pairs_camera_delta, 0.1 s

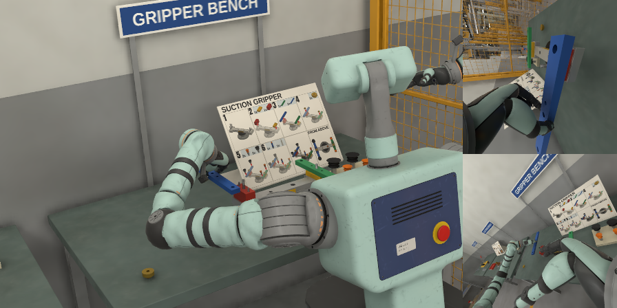R 451 -174 1586, -75 39 -54, -55 9 83, 81, tips 13 -10 103, 18 89 104, 3 89 105. L -55 55 1787, -30 51 81, -86 23 -46, 13, tips 13 -21 104, 13 -56 105, 5 -37 53. Base. Camera 845, -7 -93 -36

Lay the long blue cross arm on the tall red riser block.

R: position x=+0 y=+0 z=+0 rotation rx=+0.1 ry=+0.0 rz=+0.0 thumb thumb_x=+0 thumb_y=+0 thumb_z=+0 index index_x=+0 index_y=+0 index_z=+0 | L: position x=+43 y=-4 z=-17 rotation rx=-0.3 ry=+1.1 rz=-0.3 grip=-13 thumb thumb_x=+1 thumb_y=-13 thumb_z=-3 index index_x=+2 index_y=+13 index_z=-3 middle middle_x=+0 middle_y=+0 middle_z=+0 | base forward=+0 left=+0 turn_left=+0.0
